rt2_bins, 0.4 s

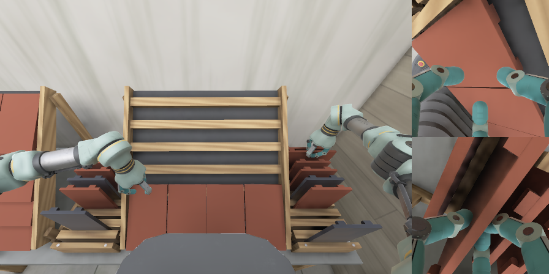R 594 -522 985, 3 1 -100, -100 0 -3, 5, tips 0 -17 146, 4 5 145, -6 5 143. L 396 246 1021, 8 -1 -100, 100 0 8, 41, tips 0 28 147, 25 -14 147, -24 -14 146. Base. Head 0 42. Camera 113 -3 1541, 74 0 -67, 0 -100 0

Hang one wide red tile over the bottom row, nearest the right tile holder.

0 128 128 155 128 128 128 216 128 128 128 128 128 128 128 128 128 130 188 133 128 129 128 182 128 128 128 128 128 128 128 128 128 128 128 128 128 128
